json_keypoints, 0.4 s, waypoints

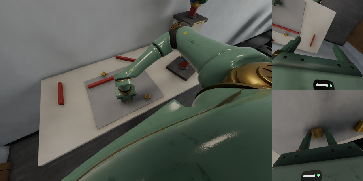R 363 -138 33, -1 -1 -100, -34 -94 1, 48. L 471 250 440, 0 0 -100, 0 100 0, 110. Base. Head -34 59. Camera 117 -38 574, 43 -29 -85, -57 -82 0
{"right": {"points": [364.1, -136.7, 152.9, 375.2, -105.6, 32.6, 351.8, -169.7, 33.2]}, "left": {"points": [471.2, 249.8, 559.5, 470.6, 314.7, 439.5, 471.0, 184.7, 439.6]}, "base": [0.0, 0.0, 0.000], "head": [-0.601, 1.024]}

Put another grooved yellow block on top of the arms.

{"right": {"points": [363.8, -137.0, 147.1, 375.1, -105.7, 26.9, 351.7, -169.9, 27.4]}, "left": {"points": [470.4, 249.2, 559.8, 470.5, 314.1, 439.8, 470.7, 184.1, 439.8]}, "base": [-0.2, -0.5, 0.000]}
